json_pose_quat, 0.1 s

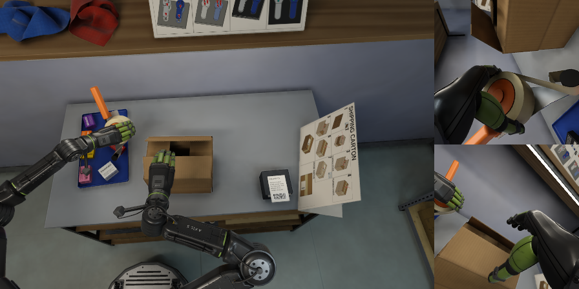R 473 -216 352, 49 -1 -87, 87 0 49, 96, tips 15 -12 123, 21 106 124, 4 106 125, -12 107 121, -28 105 102. L 699 0 218, 77 1 -64, -5 100 -5, 96, tips 17 7 124, 21 -111 120, 4 -110 125, -12 -108 121, -28 -106 101. Base. Camera 135 -388 1237, 44 -1 -90, -2 -100 1
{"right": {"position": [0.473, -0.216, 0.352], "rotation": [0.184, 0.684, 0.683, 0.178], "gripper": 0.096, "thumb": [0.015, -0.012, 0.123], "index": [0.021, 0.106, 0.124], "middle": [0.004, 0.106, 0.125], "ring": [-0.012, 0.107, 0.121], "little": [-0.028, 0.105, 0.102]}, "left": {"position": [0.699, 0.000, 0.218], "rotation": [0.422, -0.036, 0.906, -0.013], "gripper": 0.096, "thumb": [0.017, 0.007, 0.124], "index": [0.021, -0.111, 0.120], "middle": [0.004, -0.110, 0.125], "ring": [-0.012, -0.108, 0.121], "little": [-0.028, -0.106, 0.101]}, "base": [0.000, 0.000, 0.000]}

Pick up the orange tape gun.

{"right": {"position": [0.480, -0.203, 0.371], "rotation": [0.155, 0.685, 0.681, 0.208], "thumb": [0.015, -0.013, 0.123], "index": [0.021, 0.107, 0.124], "little": [-0.029, 0.104, 0.102]}, "left": {"position": [0.689, 0.001, 0.226], "rotation": [0.462, -0.034, 0.886, -0.012], "gripper": 0.087, "thumb": [0.011, -0.020, 0.125], "index": [0.020, -0.094, 0.125], "middle": [0.006, -0.087, 0.127], "ring": [-0.011, -0.095, 0.124]}}
